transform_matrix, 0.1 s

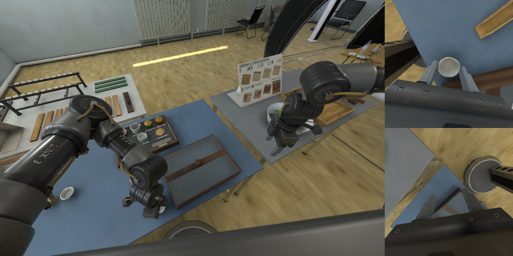R 400 -360 222, 0 0 -100, -98 22 0, 64. L 270 118 36, 0 0 -100, 98 -17 0, 53. Base. Camera 127 -9 694, 65 -7 -76, -11 -99 0
right matrix: -0.215 -0.977 0.000 0.400 -0.977 0.215 -0.003 -0.360 0.003 -0.001 -1.000 0.222; gripper: 0.064
left matrix: 0.173 0.985 -0.003 0.270 0.985 -0.173 0.000 0.118 0.000 -0.003 -1.000 0.036; gripper: 0.053
base: 0.000 0.000 0.000

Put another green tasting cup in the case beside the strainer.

right matrix: -0.215 -0.977 0.000 0.400 -0.977 0.215 -0.003 -0.360 0.003 0.000 -1.000 0.222
left matrix: 0.173 0.985 -0.002 0.273 0.985 -0.173 0.001 0.118 0.000 -0.002 -1.000 0.050; gripper: 0.048
